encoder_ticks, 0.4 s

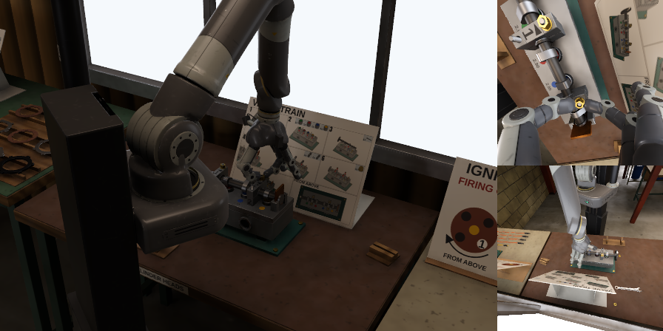R joints -15 42 22 116 -32 37 37, 429 264 158, -10 -1 -99, 99 10 -10, 14, tips 0 -20 158, 30 99 175, 0 17 160, -30 104 173. Torso joints 932. Base. Camera -316 -1042 1078, 41 76 -51, 88 -47 0
1882,2522,2304,3364,1679,2474,2473,14,0,-20,158,30,99,175,0,17,160,-30,104,173,932,0,0,2048

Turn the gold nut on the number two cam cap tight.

1915,2548,2385,3357,1485,2544,2044,15,0,-21,158,30,122,159,0,18,160,-30,122,159,932,0,0,2048
